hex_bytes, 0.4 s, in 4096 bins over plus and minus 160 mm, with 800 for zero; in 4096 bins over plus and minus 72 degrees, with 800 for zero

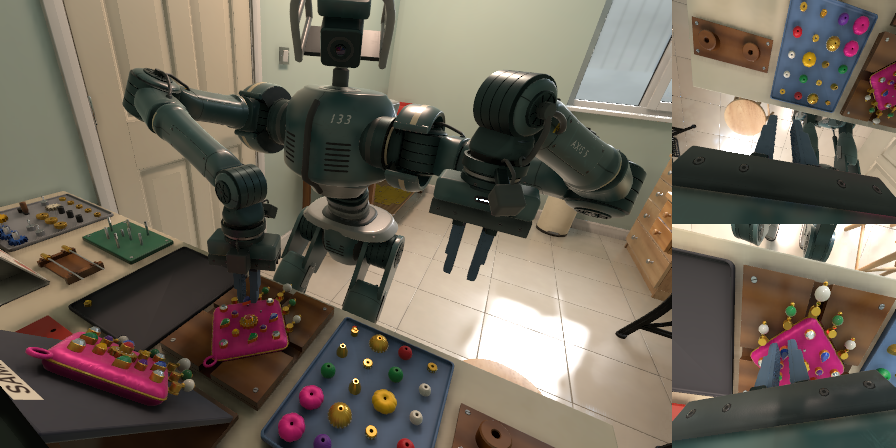R -131 397 465, 0 100 0, 100 0 -7, 13. L 188 240 362, -1 100 1, -89 -1 46, 20. Base. Camera 451, 3 46 89, 100 -7 0

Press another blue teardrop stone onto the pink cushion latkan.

7FD80386E800800800FFF800800800800800800D16800800800
